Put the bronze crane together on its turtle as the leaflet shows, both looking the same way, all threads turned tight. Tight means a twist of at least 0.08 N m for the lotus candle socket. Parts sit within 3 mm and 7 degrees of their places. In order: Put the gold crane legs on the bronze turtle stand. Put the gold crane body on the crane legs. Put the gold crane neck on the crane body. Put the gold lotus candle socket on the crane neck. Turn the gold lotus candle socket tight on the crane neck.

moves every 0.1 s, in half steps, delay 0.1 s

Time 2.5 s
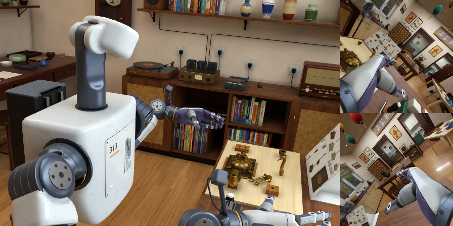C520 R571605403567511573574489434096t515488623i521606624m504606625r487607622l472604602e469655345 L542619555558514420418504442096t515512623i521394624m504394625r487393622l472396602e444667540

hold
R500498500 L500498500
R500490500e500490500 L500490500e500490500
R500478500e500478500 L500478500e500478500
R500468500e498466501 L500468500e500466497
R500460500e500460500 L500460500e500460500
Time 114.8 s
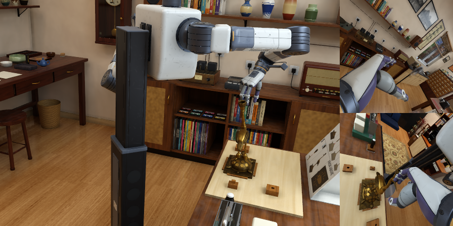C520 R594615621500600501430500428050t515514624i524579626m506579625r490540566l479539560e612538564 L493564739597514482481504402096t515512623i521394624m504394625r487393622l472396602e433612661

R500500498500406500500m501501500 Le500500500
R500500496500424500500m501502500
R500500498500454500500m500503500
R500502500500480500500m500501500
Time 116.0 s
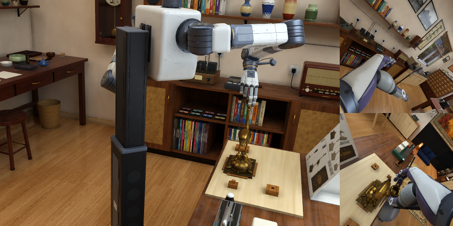C520 R594614620500600500489500401051t515514624i524579626m506580625r490540566l479539560e610534575 L493564739597514482481504402096t515512623i521394624m504394625r487393622l472396602e432612661

hold
hold
hold
hold
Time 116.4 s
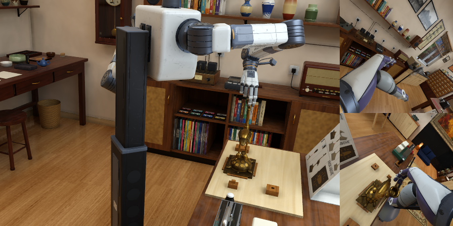C520 R594614620500600500489500401051t515514624i524579626m506580625r490540566l479539560e610534575 L493564739597514482481504402096t515512623i521394624m504394625r487393622l472396602e432612661

hold
R503500508500504500500t500510500i500490500m500491500
R505502516500506500500t500512500i500488500m500488500
R503502514500506500500t500512500i500487500m500488500
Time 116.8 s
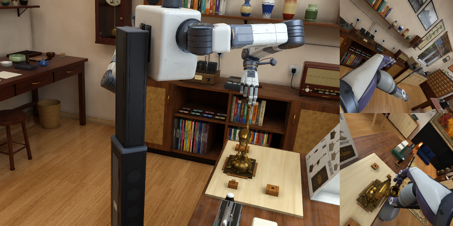C520 R594614621500600500487500401042t515518625i524575626m507576625r490540566l479539560e610534575 L493564739597514482481504402096t515512623i521394624m504394625r487393622l472396602e432612661

R500502506500506500500t500504499i500497499m500498499
R500500500500506500500t501517495i499491497m499492497r500500498l500500498
R500500498500506500500t503530489i498486495m499486494r500500497l501500497
R498500496500510500500t504537484i497481494m499481493
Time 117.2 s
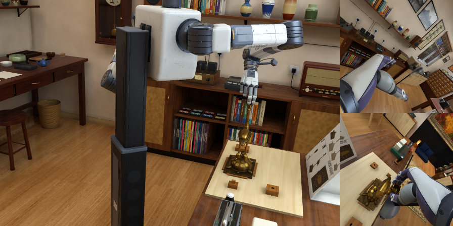C520 R595615623500600500483500401024t515528623i524566625m506568624r490540565l479539559e610535576 L493564739597514482481504402096t515512623i521394624m504394625r487393622l472396602e432612661

R496500494500514500500t504536484i497481494m500481493r500500497l501501497
R497500492500522500500r500500497
R497500492500534500500t504532487i498482494m500483493l500500498
R496500494500562500500t503527489i498485495m499486494r500500497l500500498e506506468
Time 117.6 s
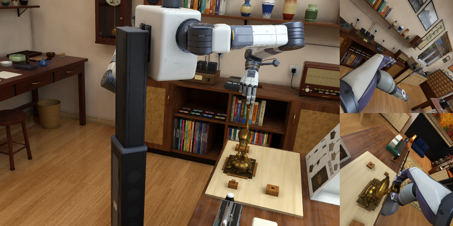C520 R594615621500600500470500405022t515529623i524565625m507567625r490540561l479540555e611536575 L493564739597514482481504402096t515512623i521394624m504394625r487393622l472396602e432612661

R498502496500588500500t502521493i498488497m499488496l500500498
R500502498500602500500t501516495i498491498m499491497r500501497l500501498e508512440
R500502498500604500500t501513496i498493498m500492497l500501498
R500502498500608500500t501510498i499494499m500494498r500501498l500501498e504506418
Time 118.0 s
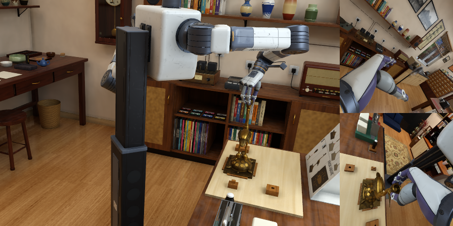C520 R594614621500600500420500440023t515529624i524565625m506568625r490540558l479540553e612538566 L493564739597514482481504402096t515512623i521394624m504394625r487393622l472396602e432612661

R500500498502606502500t501509498i499495498
R500500498502606500500t501513497i499494498m500493498r499501499l500501499e495502405
R500502500500606500500t502516496i499493498m500492497e491496409
R500500500500606500500t502518495i499492498m500491497r499501499 Le500500500
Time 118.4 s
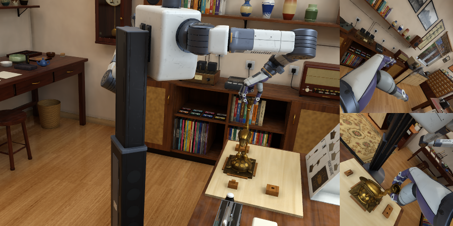C520 R594615621501600499401501513024t515527624i524565625m506567625r490541557l478541551e612539548 L493564739597514482481504402096t515512623i521394624m504394625r487393622l472396602e432612661

R500500498502604500500t502520494i498491497m500490496r500502499e480484414
R498500498502604500500t502519494
R498500500502598500500t502518495e478460440
R500500500502580500500
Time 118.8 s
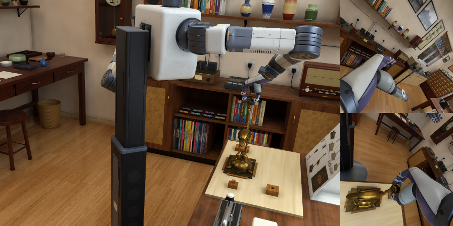C520 R594615621500600499437501578023t515528624i524565625m506567625r490543556l478542551e608535531 L493564739597514482481504402096t515512623i521394624m504394625r487393622l472396602e432612661

R500500500502558498500t502519494
R500500502500548498500e494448506
R500500500500544500500e495454510
R498500500500544500500e496488498
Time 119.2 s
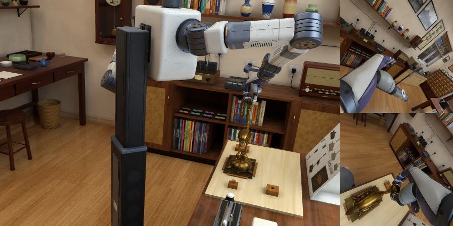C520 R594615621500600499475501597023t515528624i523565625m506567625r490543556l478542551e606526527 L493564739597514482481504402096t515512623i521394624m504394625r487393622l472396602e432612661

R496502500500548502500e496538472
R500500500500552500500e495570460
R504500498500554500500
R502502498500560498500t503519494
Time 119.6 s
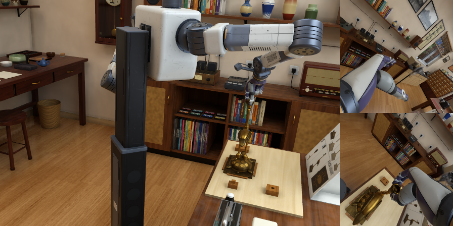C520 R593615621500600499510501600023t515528624i523565625m506567625r490543556l478542551e605530523 L493564739597514482481504402096t515512623i521394624m504394625r487393622l472396602e432612661

R502502500500574498500i499490497
R502500502500590500500e512552529
R502500500500600500500m499489496e524542560
R502502500500604498500
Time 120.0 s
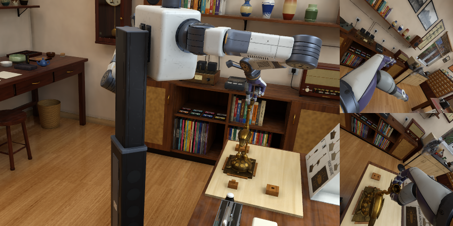C520 R594615621499600500561501579023t515528624i524565625m506567625r490543556l478542551e606542524 L492564739597514482481504402096t515512623i521394624m504394625r487393622l472396602e432612661

R500502502500606498500e528542606
R498502502498606500500
R498502500498608500500e513528621
R498500500498604500500e509490619
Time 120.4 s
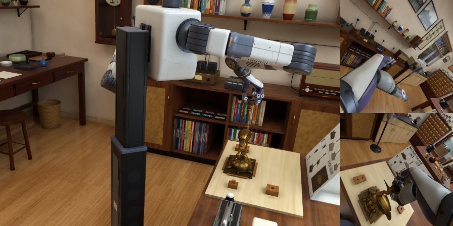C520 R594615621499600501599501515023t516528624i524565625m505567625r490543556l478542551e611551543 L493564739597514482481504402096t515512623i521394624m504394625r487393622l472396602e432612661

R500500500496588500500e506456603
R500500500496568500500e502452576
R500500498496540500500t501519494m500490496
R500500498498516500500
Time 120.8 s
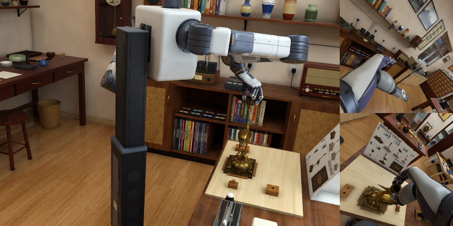C520 R594615621500600501591500458023t516528624i524565625m505567625r490543556l478542551e612546563 L493564740597514482481504402096t515512623i521394624m504394625r487393622l472396602e432612661

hold
hold
hold
hold
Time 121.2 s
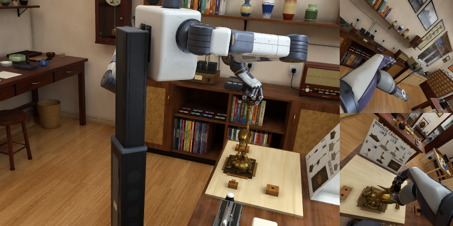C520 R594615621500600500589500455023t515528624i524565625m505567625r490543556l478542551e612545565 L493564739597514482481504402096t515512623i521394624m504394625r487393622l472396602e432612661

R500500500500498500500t500510497i499495499m500494498e500486504
R500500500500496500500t500501500i500499500m500499500e499476508
R500500498500496500500t500498500i500502500m500502500e500476506
R500500500500496500500t500496500i500504500m500504500e502482504
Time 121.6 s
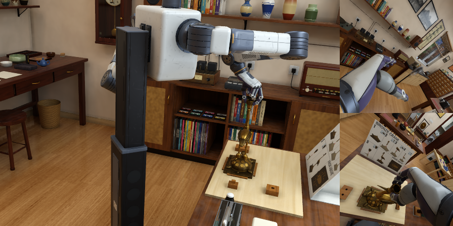C520 R594615621500600500590500457025t515527624i524566625m505567625r490543556l478542551e612543565 L493564739597514482481504402096t515512623i521394624m504394625r487393622l472396602e432612661

Rt500491500i500510500m500510500r500499502l500499501e500484504
R500500500500496500500t500487500i500513500m500511500r500498504l501498503
R500500500500496500500t500491500i500509500m501508500r500497505l501498506
R500500500500494500500r500499506
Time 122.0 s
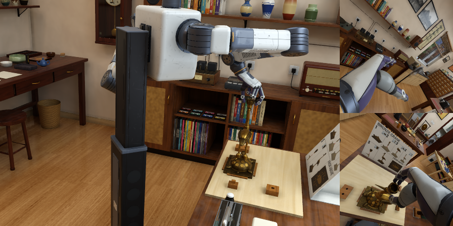C520 R594615621500600500591500459046t515517624i524577625m506578625r490541559l478540553e612540566 L493564739597514482481504402096t515512623i521394624m504394625r487393622l472396602e432612661

R500500500500488500500
R500500500500476500500r500501503l500500502
R500500500500444500500r500500502l500500502
R500500500500412500500r500500502
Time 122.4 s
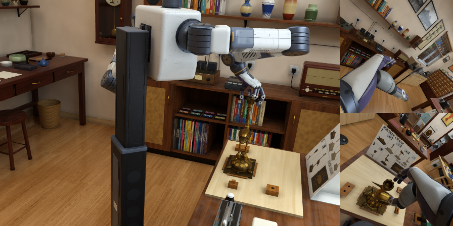C520 R594615621500600500596500472050t515514624i524579625m506579625r490541564l479540558e612539565 L493564739597514482481504402096t515512623i521394624m504394625r487393622l472396602e432612661

R500500498500396500500
R500498496500392500500r500499501
R500498498502390500500e483468384
R500500500502390500500
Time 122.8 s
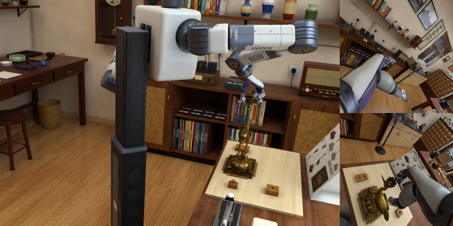C520 R594615621500600499590500544050t515514624i524579625m506579625r490540566l479540559e612533548 L493564739597514482481504402096t515512623i521394624m504394625r487393622l472396602e432612661

R498500500502390500500e473454410
R500500500502396500500
R500498502502422502500
R502498502502450502500
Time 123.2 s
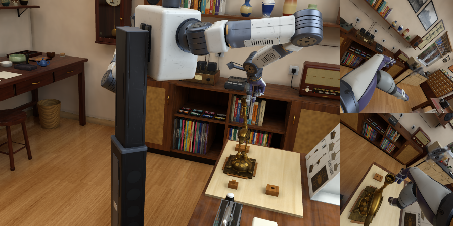C520 R594615620501600500535500594050t515514624i524579625m506579625r490540566l479540559e607524531 L493564739597514482481504402096t515512623i521394624m504394625r487393622l472396602e432612661

R500498502500464500500
R500500500500468500500
R500500498500468502500e494466524
R502500498500468502500e497482512
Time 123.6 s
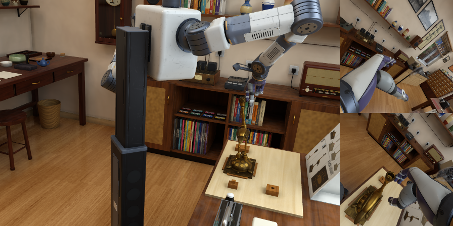C520 R594615621500600500509500600050t515514624i524579625m506579625r490540566l479540559e605515534 L493564739597514482481504402096t515512623i521394624m504394625r487393622l472396602e432612661

R500500500500468500500e500494506
R500500500500470498500i499500500e502500502
R500500500500472500500i499500501e502508498
R500500500500474500500
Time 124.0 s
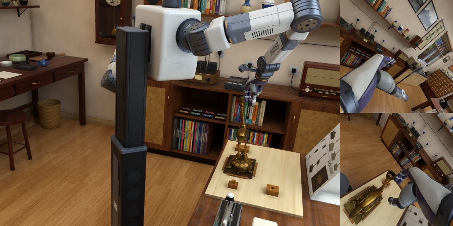C520 R594615621500600500487500599050t515514624i523579625m506579625r490540566l479540559e605513535 L493564739597514482481504402096t515512623i521394624m504394625r487393622l472396602e432612661

R498500500500472500500
R498500498500472500500i501500500
R498500498500472500500e504562470
R498502500500472500500
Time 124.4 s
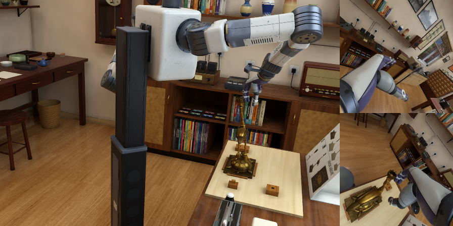C520 R594614621500600500468500595050t515514624i523580626m506579625r490540566l479540559e606521530 L493564739597514482481504402096t515512623i521394624m504394625r487393622l472396602e432612661

R498502500500458500500e505568486
R500502500500430500500i501499500
R500502498500408500500
R498502500500398500500
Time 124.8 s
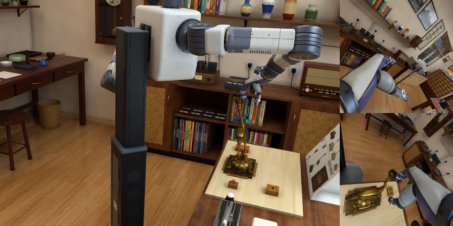C520 R594614621500600500435500576050t515514624i523579626m506580625r490540566l479540559e607535528 L493564739597514482481504402096t515512623i521394624m504394625r487393622l472396602e432612661

R498502500498392500500i502500499e523520590
R498502500498390500500
R496502502498390498500e515502599
R496502500498390498500i501503500e508496601
